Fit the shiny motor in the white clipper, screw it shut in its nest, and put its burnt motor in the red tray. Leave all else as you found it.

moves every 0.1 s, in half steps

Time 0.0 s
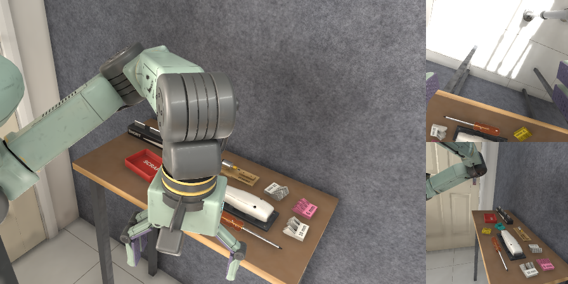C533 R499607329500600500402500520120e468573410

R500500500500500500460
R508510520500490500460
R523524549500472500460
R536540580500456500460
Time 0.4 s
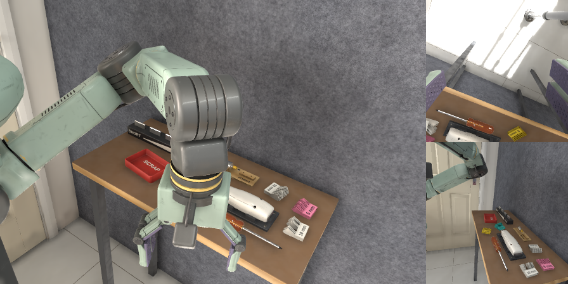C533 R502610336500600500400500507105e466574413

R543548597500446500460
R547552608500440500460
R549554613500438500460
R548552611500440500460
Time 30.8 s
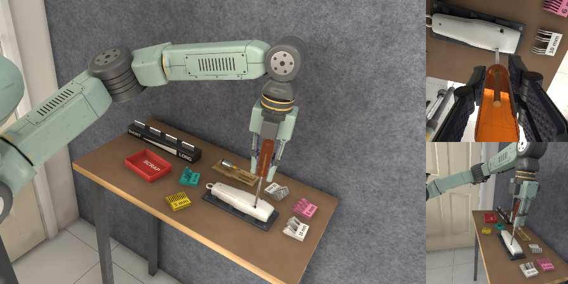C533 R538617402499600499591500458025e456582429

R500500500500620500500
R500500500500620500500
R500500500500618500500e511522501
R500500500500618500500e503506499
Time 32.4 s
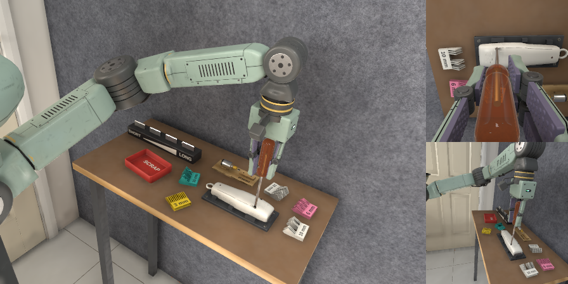C533 R538617402501600501423500564025e458587430

R500500500500608500500
R499506502500564500500
R499514502500508500500
R500514500500444500500
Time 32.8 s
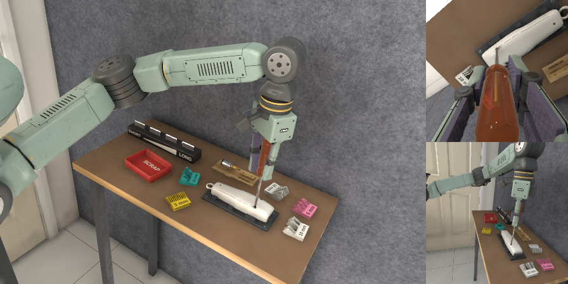C533 R538617402502600500459500591025e457586430

R502514501499400502500
R502514501499378502500
R502514501499370502500
R501514503500368500500
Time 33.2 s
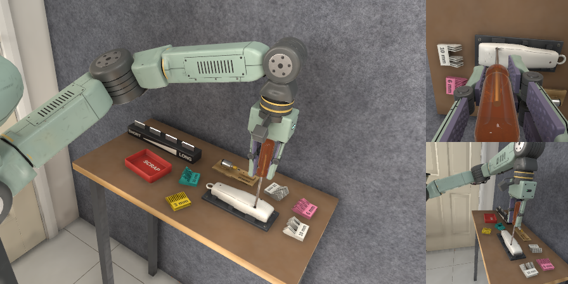C533 R538617402501600501407500538025e456583429

R501514503499370502500
R501514503499370502500
R500514500500372500500
R500514500500370500500
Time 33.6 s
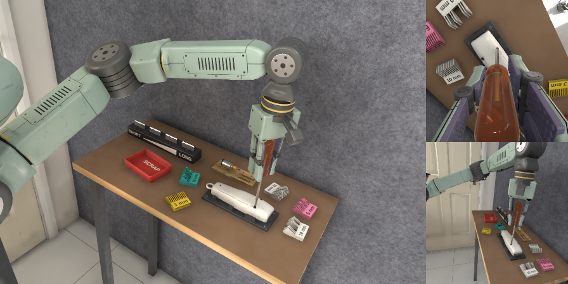C533 R538617402500600501413500451025e455578428

R502514501500372500500
R502514501499370502500e497490496
R502514501499370502500e500508504
R501514503500372500500e497506505
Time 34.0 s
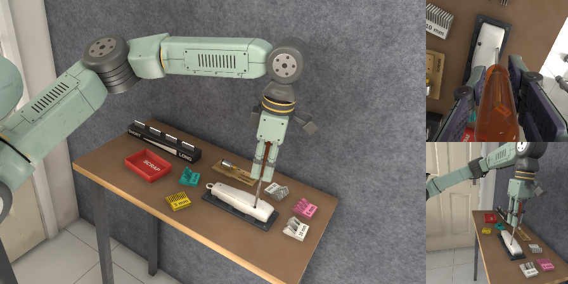C533 R538617402499600501484500401025e454576426

R501514503500372500500e497508505
R501514503500368500500e497506505
R502514501500370500500e497504505
R502514501500370500500e496506507
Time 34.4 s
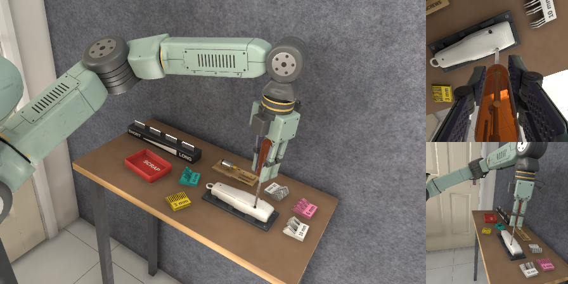C533 R538617402499600499567500426025e454576427

R502514501500372500500e496502504
R501514503500372500500e496502504
R501514503500370500500e498512508
R501514503500368500500e496506507
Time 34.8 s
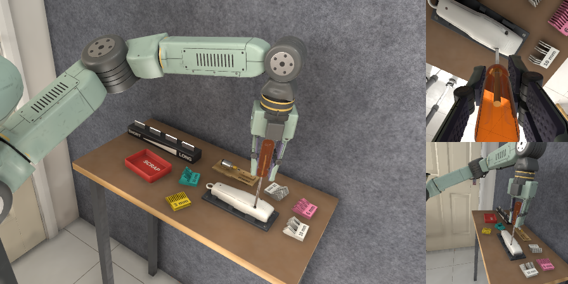C533 R538617402500600499600500504025e453576427

R501514503500376500500
R501514503500420500500
hold
hold
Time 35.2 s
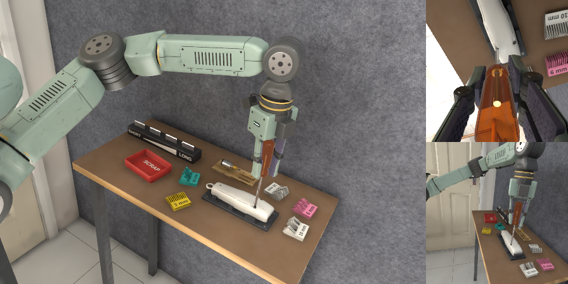C533 R538617402501600499582500558025e452574427

hold
R502506501500544500500
R502500501502594501500
R501500503502620501500
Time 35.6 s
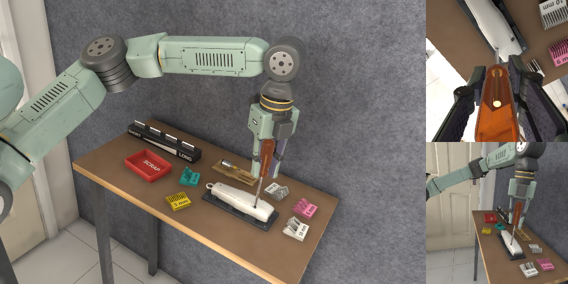C533 R538617402500600499595500530025e453576427

R500500500500622500500
R500500500500624500500
R500500500500622500500
R500500500500624500500
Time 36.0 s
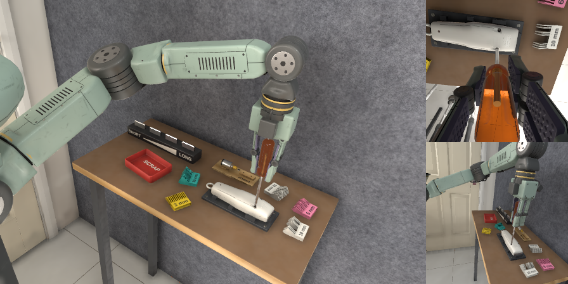C533 R538617402499600499585500447025e455581428

R500500500500624500500
R500500500500622500500
R500500500500622500500
R500500500500624500500e510524503
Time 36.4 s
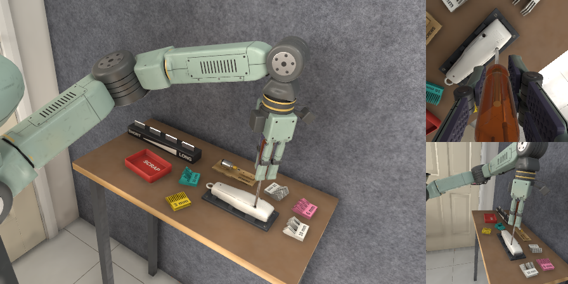C533 R538617402499600500513500401025e457584429

R500500500500624500500e504510500
R500500500500626500500e498496499
R500500500500622500500
R500500500500622500500
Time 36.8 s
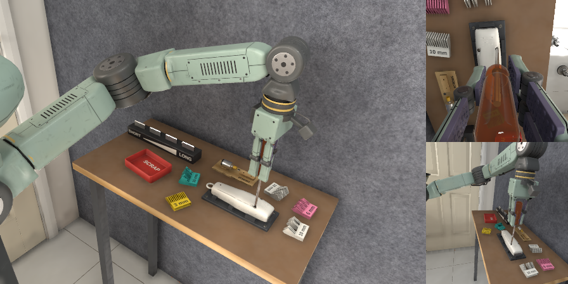C533 R538617402499600501432500427025e458585429

R501502498500614500500e497496501
R501506498500568500500
R500512500500508500500
R500514500500448500500e493492501
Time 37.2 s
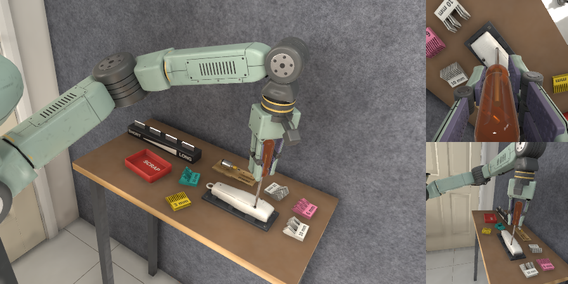C533 R538617402500600502406500467025e457585429

R500514500499406502500
R501514503497386501500
R501514503497382501500
R499514502500380500500e495498502
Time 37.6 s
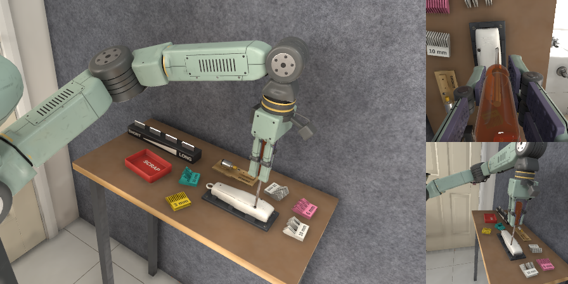C533 R538617402499600501450500414025e456581428

R500514500500378500500
R502514501499380502500
R501514503497378501500
R501514503500380500500
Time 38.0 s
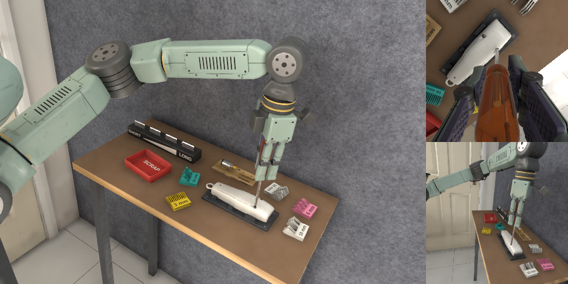C533 R538617402499600500532500405025e455578427

R501514503500380500500
R502514501499380502500e496504504
R502514501499380502500e500506504
R501514503500376500500e496502504
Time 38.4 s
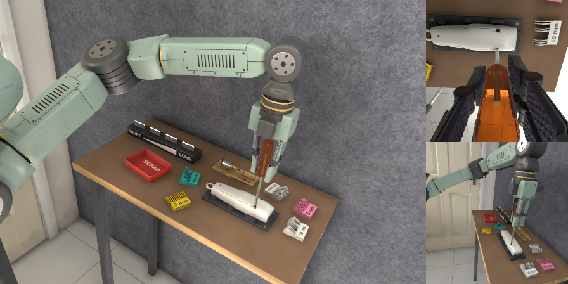C533 R538617402500600499591500459025e454576427

R499514502500378500500e493500505
R499514502500378500500e497512510
R501514503499386502500e497506505
R501514503499426502500e499502502
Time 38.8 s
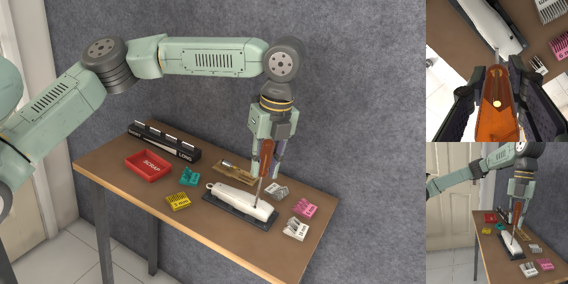C533 R538617402501600499592499539025e453576428

hold
R501514503499492502500
hold
hold
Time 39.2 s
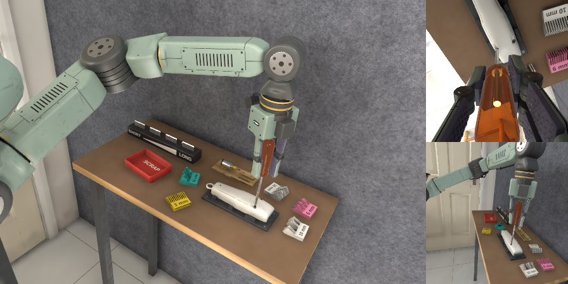C533 R538617402501600499586500552025e453576427

R500502500
R500490500
R500474500
R499462506500496500500
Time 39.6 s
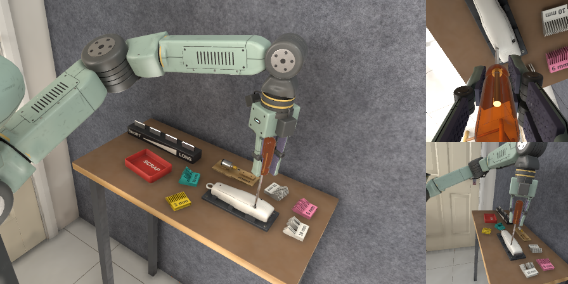C533 R538615402500600499585500552025e453575426

R501472538500484500500
R505486572500470500500
R505500594500462500500
R505504594500464500500
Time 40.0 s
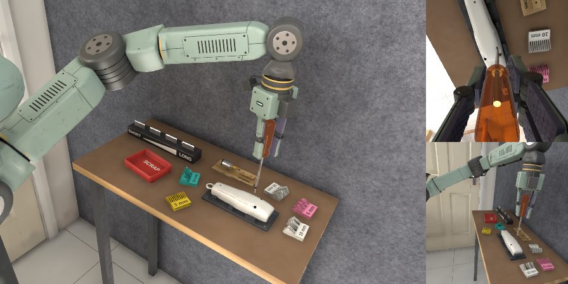C533 R539611414500600498575501566025e452574427

R505506594503464499500
R504508591503466499500
R504512582503470499500
R503516566500476500500
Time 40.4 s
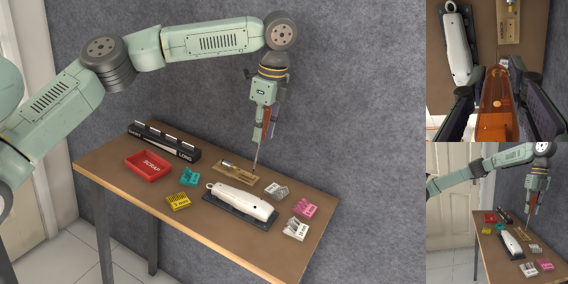C533 R540613433501600499557500582025e452576428

R503522539500484500500
R502526519
R500518504
hold
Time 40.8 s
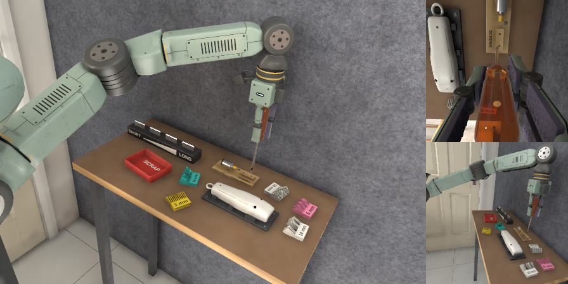C533 R540617439501600499551500586025e452578429

hold
R500500500
hold
hold
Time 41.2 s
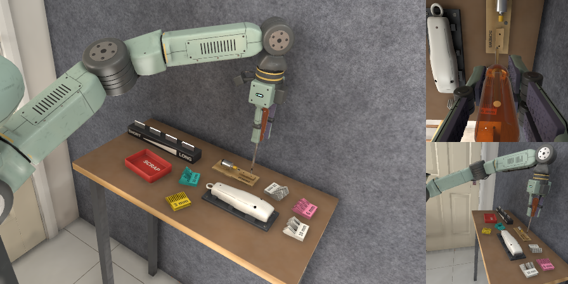C533 R540618439501600499551500586025e452578429

hold
R503508504
R505516507
R504518506
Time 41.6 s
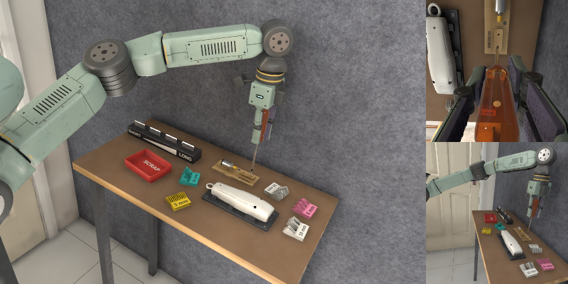C533 R540619439501600499551500586025e453579430

R502514501
R500508500
hold
hold
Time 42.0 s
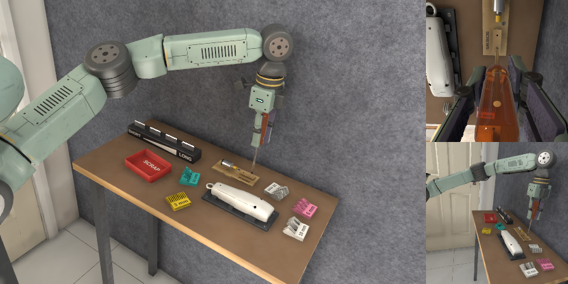C533 R541621440501600499551500586025e453580430

hold
R498502499
R500506500
R500504500
